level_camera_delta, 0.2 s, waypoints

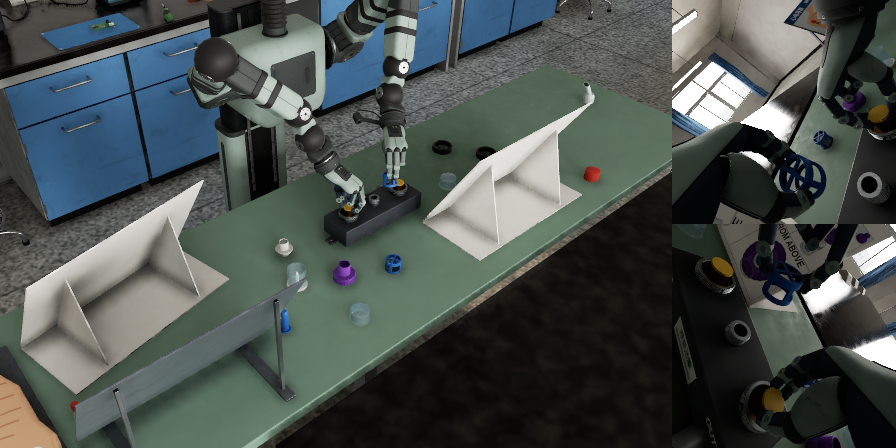R 32 1013 1340, -1 100 0, 92 1 -40, 21, tips 13 21 105, 20 55 105, 4 55 105, -9 36 47. L 136 954 1394, 2 94 -33, -10 33 94, 31, tips 13 -18 104, 20 -62 106, 6 -61 105, -9 -36 47. Base. Camera 1097, 0 62 78, 100 0 0

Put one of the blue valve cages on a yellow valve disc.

R501501500500500500485t501510498i500495498m500496499r500500500 L500500500500500500485t501491498i498507499m500503499r500500500 B500500500
